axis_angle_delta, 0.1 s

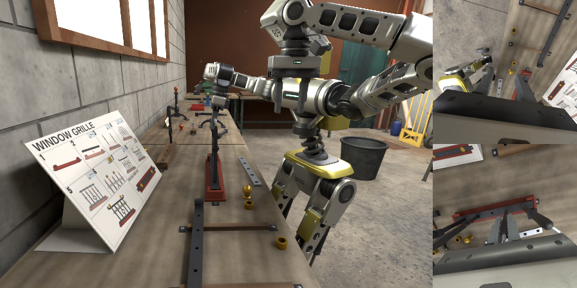R 391 -124 198, 19 -7 -98, -35 -94 0, 12. L 340 260 321, 0 1 -100, 94 -35 0, 46. Base. Camera 729 725 408, -37 -88 -30, -92 38 1

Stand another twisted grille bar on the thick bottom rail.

right position: 0.0 0.0 -0.4; gripper: 0.0
